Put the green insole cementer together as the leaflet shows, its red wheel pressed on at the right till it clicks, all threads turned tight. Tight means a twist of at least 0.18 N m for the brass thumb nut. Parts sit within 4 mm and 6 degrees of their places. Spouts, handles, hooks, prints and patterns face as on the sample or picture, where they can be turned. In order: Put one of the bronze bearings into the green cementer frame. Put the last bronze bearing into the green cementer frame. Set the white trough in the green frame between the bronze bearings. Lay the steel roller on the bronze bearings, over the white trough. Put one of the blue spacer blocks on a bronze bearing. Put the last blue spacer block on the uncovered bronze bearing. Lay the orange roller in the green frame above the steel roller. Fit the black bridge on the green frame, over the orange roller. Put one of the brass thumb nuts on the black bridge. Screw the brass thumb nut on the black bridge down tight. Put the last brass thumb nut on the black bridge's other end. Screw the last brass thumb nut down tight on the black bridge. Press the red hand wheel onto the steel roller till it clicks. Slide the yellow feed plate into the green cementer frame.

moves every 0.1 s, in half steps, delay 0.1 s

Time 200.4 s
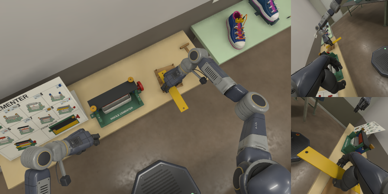C571 R539748348500600500412500452039t515519624i524573626m506573626r490543556l478542551e605685303 L448712271501600500417501444036t515478624i523428625m506428625r490460566l478461559e421684186

hold
R502482496 L506500494504508509500t500496501i500505500m500504501
R498468495500502500500 L509500491508516518500
R490462490500510500500 L515500490511520522500t500496500i500505500m500505500
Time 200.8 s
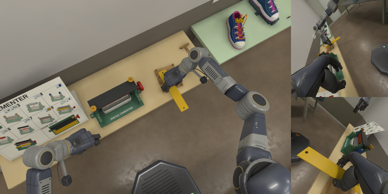C571 R539745348500600500412500452039t515519624i524573626m506573626r490543556l478542551e606684303 L448713271494600503414496449030t515476625i523431626m506431626r490460566l478461559e421684186

R479464484500516500500 L515502490512524525500t500497499m500502499
R472474480500522500500 L515502490511524526500t501491498i500505499m500505498r500500498l501500499
R470486476500526500500 L514504492511524526500t500498500i500501500m500501500r499500500l501500500
R468492475500528500500e516504491 L516504493513524526500t500495499i500503499m500503499r500500499l500500499
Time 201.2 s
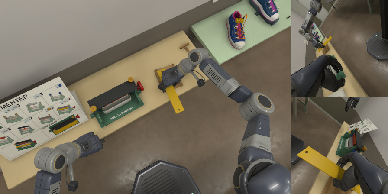C571 R534740345500600500406500465039t515519624i524573626m506573626r490543556l478542551e609684302 L451713269478597513408484463020t515470623i523435625m506435624r490460565l479461559e420683186

R466492474500528500500e513502493 L516504493513524526500t500504501i500498500m500499501r500500501l500500501
R469492474500526500500e510502494 L516506493512524525500t500503501
R466494474500526500500 L516506495512524525500
R466494474500526500500 L518506496512524527500
